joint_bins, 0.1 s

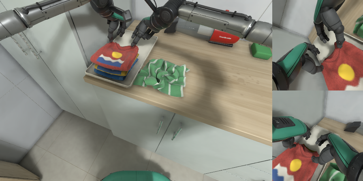R joints 92 29 -88 79 71 -46 76, 649 8 972, -2 58 -82, 99 -10 -10, 50, tips 15 14 124, 23 79 125, 6 80 126, -10 40 66, -22 39 60. L joints 93 27 -84 73 62 -62 14, 674 92 976, 12 24 -96, -85 52 2, 47, tips 15 -16 124, 24 -78 126, 6 -78 126, -10 -40 66, -21 -39 59. Torso joints 247. Base. Head 0 46. Camera 132 0 1291, 60 0 -80, 0 -100 0

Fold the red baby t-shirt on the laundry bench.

128 126 129 125 133 126 123 162 128 127 128 128 128 128 128 129 128 128 128 128 128 128 128 128 127 129 125 133 126 120 158 128 130 128 128 126 128 128 126 128 128 128 128 128 128 128 128 128 128 128 128 128
